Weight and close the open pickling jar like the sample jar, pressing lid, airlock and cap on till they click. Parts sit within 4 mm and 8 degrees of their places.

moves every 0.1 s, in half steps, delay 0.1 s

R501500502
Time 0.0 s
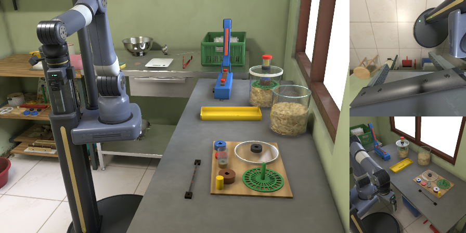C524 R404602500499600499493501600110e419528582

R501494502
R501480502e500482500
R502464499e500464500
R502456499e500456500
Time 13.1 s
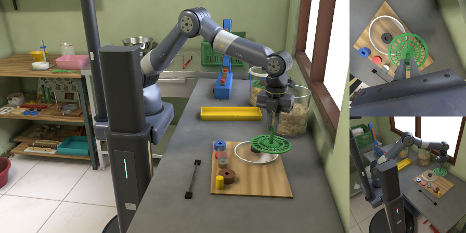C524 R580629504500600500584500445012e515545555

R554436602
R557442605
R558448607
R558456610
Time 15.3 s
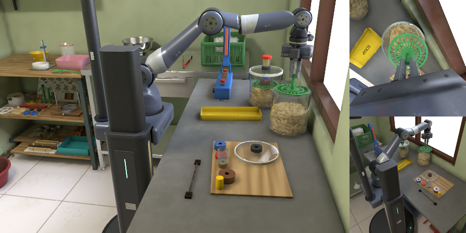C524 R617610569500600500584500445012e533552583

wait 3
R502500522
R507506538
R507516535
R503528520
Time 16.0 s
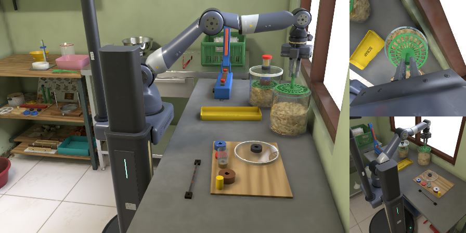C524 R618612575500600500584500445012e534553585

R499550508
R497570502
R498574501
R497566500
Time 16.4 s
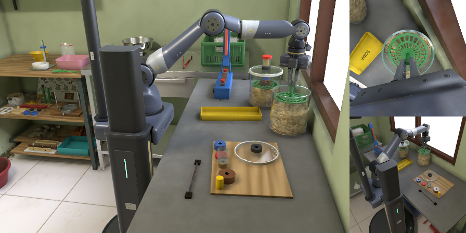C524 R618624576500600500584500445012e535554586

R497550500
R497530500
R496514501
R498504501
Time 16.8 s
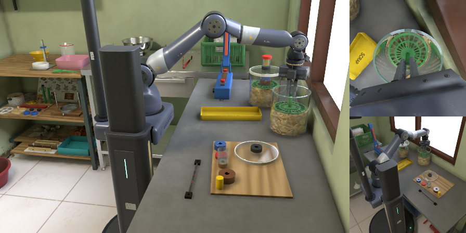C524 R618633576500600500584500445012e536556585

R498504501
hold
R498498501500500500500
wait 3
R498498501500500500516
hold
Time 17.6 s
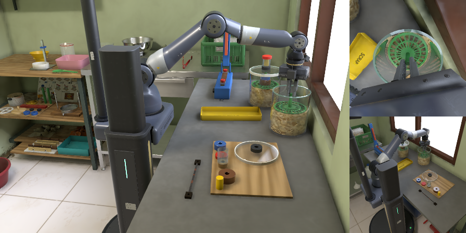C524 R618633576500600500584500445017e536556585

hold
hold
hold
R497484500
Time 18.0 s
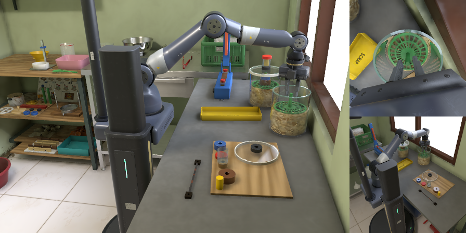C524 R618633576500600500584500445028e536556586

R497464500
R492452493
R483450485498500501540
R462458461498500501540
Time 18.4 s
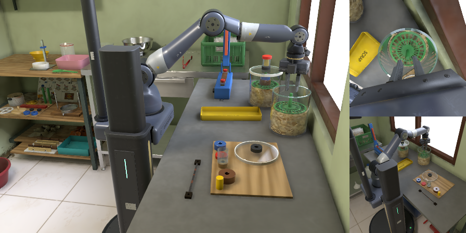C524 R618626575500600500584500445028e535554585

R440468436500500500540
R425478417502500499540
R419488409500500500535
R416496408
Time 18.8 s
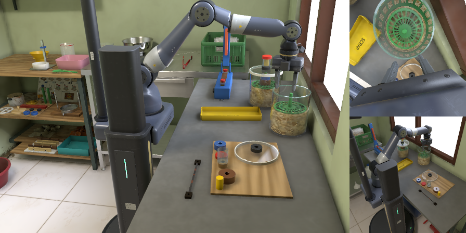C524 R602620557500600500584500445065e522541578

R416500408
R419504409
R419508409
R417512410
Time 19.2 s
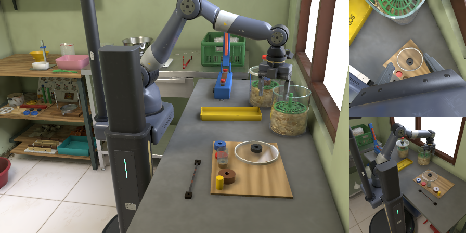C524 R586620539500600500584500445082e514535572

R417514410500500500500
R420520410
R420524410
R420530410
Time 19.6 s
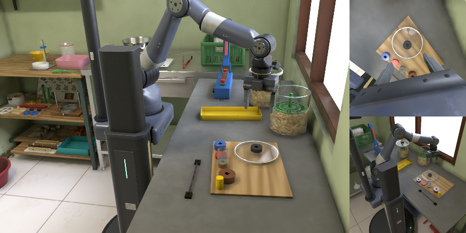C524 R566625516500600500584500445082e503532562

R421534412
R424542415
R425548417
R431560425
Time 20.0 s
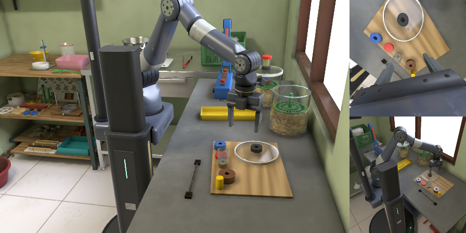C524 R549635496500600500584500445082e499535552

R437570430
R450576445
R465576461
R481564479
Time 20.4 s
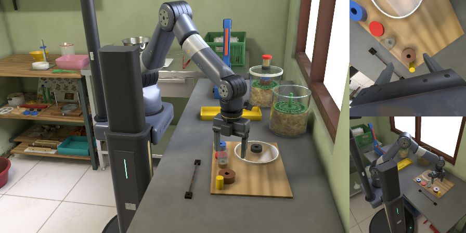C524 R538649485500600500584500445082e498541543

R492544493
R497522500
hold
hold
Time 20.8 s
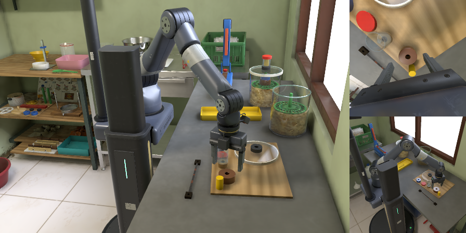C524 R536658482500600500584500445082e499546537

R500498503
hold
hold
hold
R502498503
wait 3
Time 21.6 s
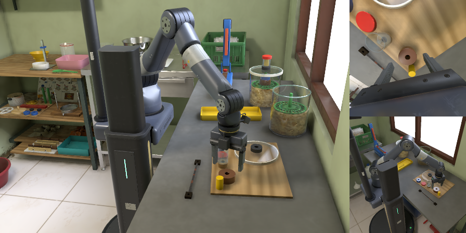C524 R537658483500600500584500445082e499546538

R500514503500500500489
R500530503
R501540502
R500542503
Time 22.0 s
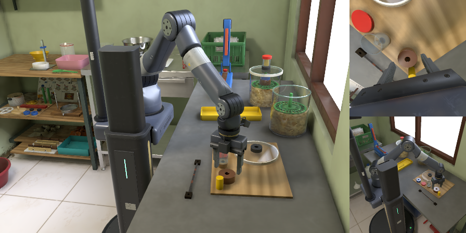C524 R537664483500600500584500445071e501549535

R498534501
R498522501500500500474
hold
hold
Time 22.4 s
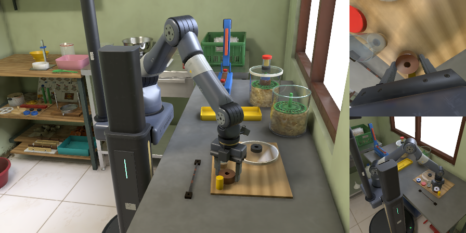C524 R537669482500600500584501446054e502552534

R500496503
hold
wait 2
R498498501499500498519
hold
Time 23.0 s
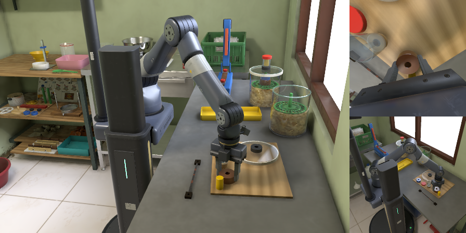C524 R537669483500600500584500446053e502552534

R500498503500500500500
hold
hold
hold
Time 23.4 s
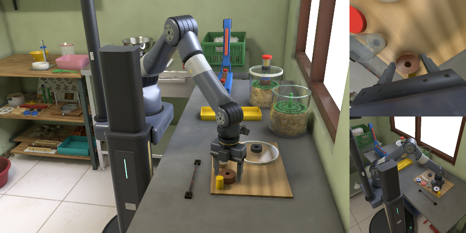C524 R537669483500600500584500446072e502552534

R498486501
R498462501
R500448503500500500510
R500450503
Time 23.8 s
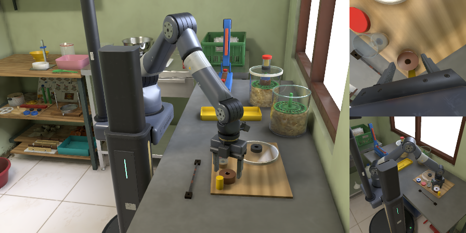C524 R537662483500600500584500446075e500548536

R500466503
hold
hold
hold
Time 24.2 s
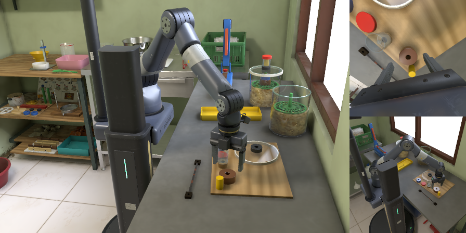C524 R537658483500600500584500446082e499546537

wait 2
R500514500500500500489
R499530498
R500540500
R500540503
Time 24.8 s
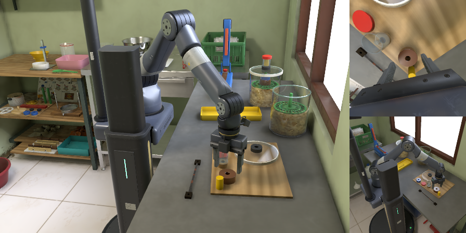C524 R537661482500600500584500446071e500548536

R500534503
R498522501500500500474
hold
hold
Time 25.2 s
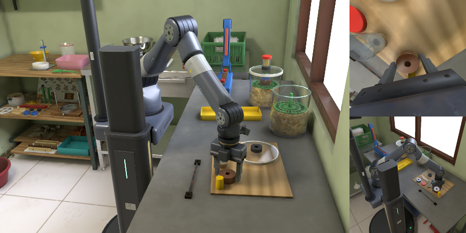C524 R537669482500600500584500446058e502552533

hold
R500496503499500498519
hold
hold
